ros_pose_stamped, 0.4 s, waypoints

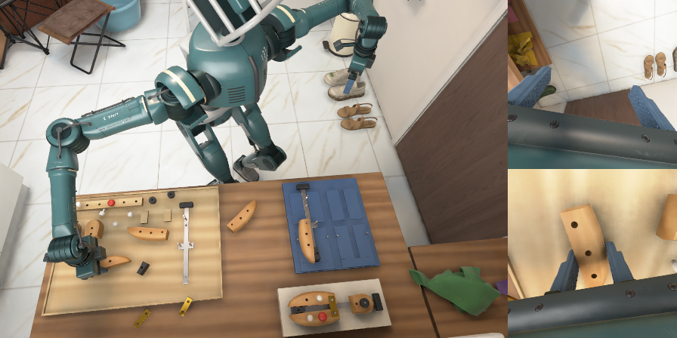R 176 -698 794, 0 0 -100, -90 43 0, 38. L 317 322 981, -1 0 -100, -39 92 0, 110. Base. Camera 618 -482 1756, -32 34 -89, 70 71 2
right_pose: {position: {x: 0.1763, y: -0.6979, z: 0.7940}, orientation: {x: 0.535, y: -0.845, z: 0.000, w: 0.003}}
right_gripper: {position: 0.0379}
left_pose: {position: {x: 0.3175, y: 0.3216, z: 0.9807}, orientation: {x: 0.199, y: -0.980, z: 0.000, w: 0.004}}
left_gripper: {position: 0.1100}
base: {forward: 0.0000, left: 0.0000, turn_left: 0.000}

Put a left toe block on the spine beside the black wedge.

right_pose: {position: {x: 0.1764, y: -0.6979, z: 0.8019}, orientation: {x: 0.535, y: -0.845, z: 0.000, w: 0.002}}
right_gripper: {position: 0.0008}
